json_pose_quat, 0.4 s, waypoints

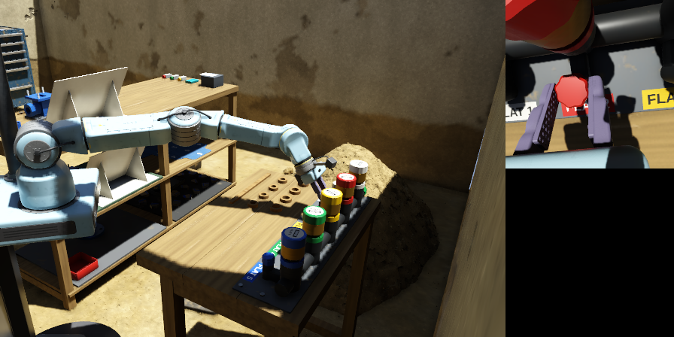R 855 -168 82, 42 -41 -81, -68 -73 2, 31. Base. Camera 342 -1201 674, 25 88 -41, 97 -26 3
{"arm": {"position": [0.855, -0.168, 0.082], "rotation": [0.120, 0.888, -0.344, 0.282], "gripper": 0.031}, "base": [0.000, 0.000, 0.000]}

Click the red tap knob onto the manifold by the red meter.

{"arm": {"position": [0.857, -0.168, 0.069], "rotation": [0.119, 0.888, -0.344, 0.283], "gripper": 0.022}}
